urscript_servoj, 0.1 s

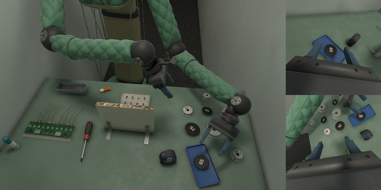R joints 57 -14 -73 76 61 -74 161, 611 519 243, -8 51 -86, 99 15 0, 71. L joints 14 23 37 78 64 -75 114, 761 726 100, 78 -37 -50, -43 -90 0, 71. Torso joints 856. Camera 1135 584 843, -59 -21 -78, -28 96 -5
servoj([0.9940, -0.2523, -1.2725, 1.3221, 1.0613, -1.2861, 2.8186]) # right
rq_move(91) # right
servoj([0.2359, 0.4069, 0.6430, 1.3610, 1.1203, -1.3151, 1.9842]) # left
rq_move(91) # left
set_torso([0.856])

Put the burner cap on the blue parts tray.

servoj([0.9939, -0.2530, -1.2720, 1.3195, 1.0622, -1.2856, 2.8166]) # right
servoj([0.2322, 0.4113, 0.6488, 1.3739, 1.1257, -1.3271, 1.9933]) # left
